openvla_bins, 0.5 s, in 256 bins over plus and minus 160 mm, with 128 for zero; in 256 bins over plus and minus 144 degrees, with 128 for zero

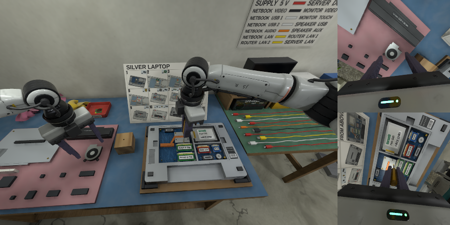R 69 79 499, 0 71 71, 21 69 -69, 17. L -319 137 494, 0 70 71, 66 -53 53, 82. Base. Head 0 45. Camera 1336, 0 -71 -71

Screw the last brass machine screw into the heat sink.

127 131 128 128 168 168 0 128 128 128 128 128 128 164 128 128 128 128 128
